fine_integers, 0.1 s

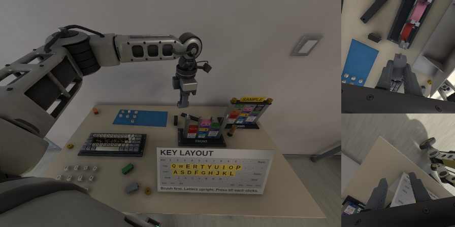R 300 -379 260, 0 0 -100, -94 35 0, 44. L 483 97 251, -1 0 -100, -87 -49 1, 21. Base. Head 19 45. Camera 117 26 555, 67 23 -71, 33 -94 0
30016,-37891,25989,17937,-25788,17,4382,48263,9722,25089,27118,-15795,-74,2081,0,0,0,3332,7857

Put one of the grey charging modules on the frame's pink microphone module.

30018,-37880,26004,17942,-25794,7,4382,49990,3757,26753,26135,-17276,42,0,-16,-1,-1,3330,7857
